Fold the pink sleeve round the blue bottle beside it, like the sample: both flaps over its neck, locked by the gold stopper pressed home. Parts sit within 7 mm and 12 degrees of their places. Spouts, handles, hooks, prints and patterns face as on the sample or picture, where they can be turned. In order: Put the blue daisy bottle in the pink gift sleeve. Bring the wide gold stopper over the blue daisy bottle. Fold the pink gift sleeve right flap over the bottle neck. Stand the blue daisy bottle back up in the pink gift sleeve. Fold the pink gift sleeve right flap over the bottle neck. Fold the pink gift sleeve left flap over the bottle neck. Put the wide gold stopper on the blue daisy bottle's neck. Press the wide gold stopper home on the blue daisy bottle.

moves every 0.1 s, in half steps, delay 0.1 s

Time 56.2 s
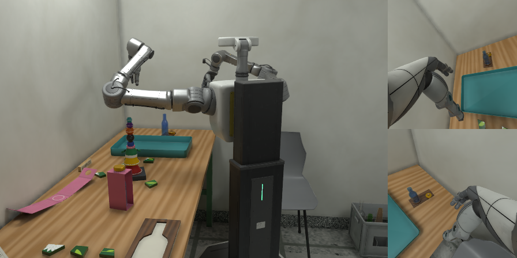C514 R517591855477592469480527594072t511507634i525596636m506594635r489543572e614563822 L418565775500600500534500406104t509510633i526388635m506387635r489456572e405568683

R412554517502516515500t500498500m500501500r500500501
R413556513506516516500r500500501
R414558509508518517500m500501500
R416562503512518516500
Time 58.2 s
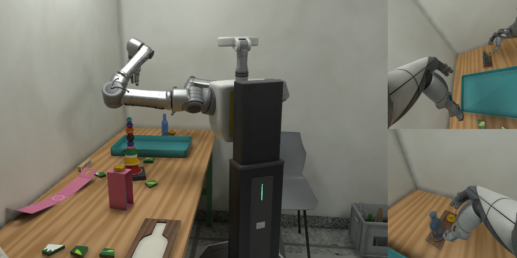C514 R465627861447585505509500600071t511507634i525594636m507594635r489543571e576582815 L418565775500600500534500406104t509510633i526388635m506387635r489456572e405568683

R492516500m500499500
R481534501t501504500i500496500m500496500
R471550500m500495500
R465556500t501504500i500496500m500495500
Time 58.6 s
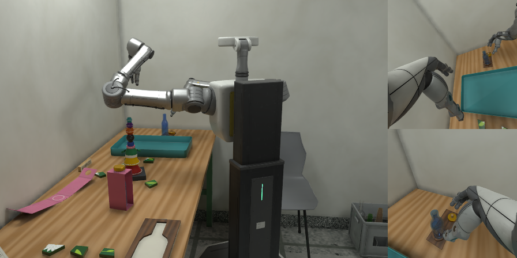C514 R463631861447585505509500600069t512508634i525593636m507593635r489543571e573583814 L418565775500600500534500406104t509510633i526388635m506387635r489456572e405568683

R462562502t501504500i500495500m500495500
R465560500t501504500i500495500m500495500
R471550500t501504500i500495500m500495500
R479538500t501504500i500495500m500495500
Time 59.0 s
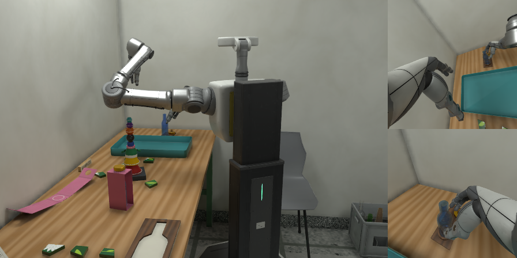C514 R455642861448585504508500600058t512513634i525588636m507587635r489543571e562589807 L418565775500600500534500406104t509510633i526388635m506387635r489456572e405568683

R490520499t501504500i500495500m500495500
Rt501504500i500495500m500495500
Rt501504500i500495500m500495500
Rt501504500i500494500m500495500
